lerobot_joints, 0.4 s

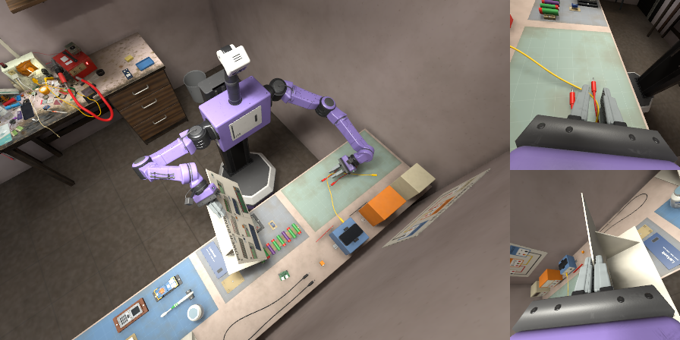R joints 99 96 116 127 62 83 43, 485 -369 390, 81 9 -58, -27 -82 -50, 7. L joints 67 45 105 51 95 112 -142, 565 271 55, -21 -78 -59, -97 26 0, 23. Torso joints 716. Base. Camera 814 -381 1363, -37 22 -90, 59 80 -5
{"right_j1.pos": 99.2, "right_j2.pos": 95.6, "right_j3.pos": 116.0, "right_j4.pos": 126.7, "right_j5.pos": 62.1, "right_j6.pos": 82.5, "right_j7.pos": 42.7, "right_grip.pos": 7, "left_j1.pos": 66.9, "left_j2.pos": 45.0, "left_j3.pos": 105.2, "left_j4.pos": 50.6, "left_j5.pos": 94.8, "left_j6.pos": 111.8, "left_j7.pos": -141.6, "left_grip.pos": 25, "t1.pos": 715.6, "forward.pos": 0.0, "left.pos": 0.0, "turn_left.pos": 0.0}

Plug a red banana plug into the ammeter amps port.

{"right_j1.pos": 99.2, "right_j2.pos": 95.8, "right_j3.pos": 115.8, "right_j4.pos": 126.9, "right_j5.pos": 62.3, "right_j6.pos": 82.1, "right_j7.pos": 42.9, "right_grip.pos": 0, "left_j1.pos": 60.6, "left_j2.pos": 44.0, "left_j3.pos": 109.9, "left_j4.pos": 55.4, "left_j5.pos": 94.5, "left_j6.pos": 104.6, "left_j7.pos": -136.0, "left_grip.pos": 25, "t1.pos": 717.2, "forward.pos": 0.0, "left.pos": 0.0, "turn_left.pos": 0.0}
